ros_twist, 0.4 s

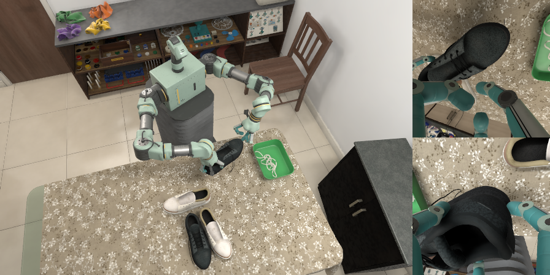R 511 -157 246, -1 20 -98, -85 -52 -10, 91, tips 0 -57 146, 46 22 146, -47 22 147. L 538 44 336, -2 -36 -93, -4 93 -36, 9, tips 0 0 147, 16 -9 109, -16 -10 109. Base. Camera 994 -568 1564, -41 32 -85, 64 77 -1

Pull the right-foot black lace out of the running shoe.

right_twist: {linear: {x: 0.000, y: -0.002, z: 0.000}, angular: {x: 0.00, y: 0.00, z: 0.00}}
right_gripper: {position: 0.075}
right_thumb: {thumb_x: 0.000, thumb_y: 0.000, thumb_z: 0.000}
right_index: {index_x: 0.000, index_y: 0.000, index_z: 0.000}
right_middle: {middle_x: 0.000, middle_y: 0.000, middle_z: 0.000}
left_twist: {linear: {x: -0.040, y: -0.099, z: -0.006}, angular: {x: -0.02, y: -0.03, z: 0.00}}
left_gripper: {position: 0.009}
left_thumb: {thumb_x: 0.000, thumb_y: 0.000, thumb_z: 0.000}
left_index: {index_x: 0.000, index_y: 0.000, index_z: 0.000}
left_middle: {middle_x: 0.000, middle_y: 0.000, middle_z: 0.000}
cmd_vel: {linear: {x: 0.000, y: 0.000}, angular: {z: 0.000}}
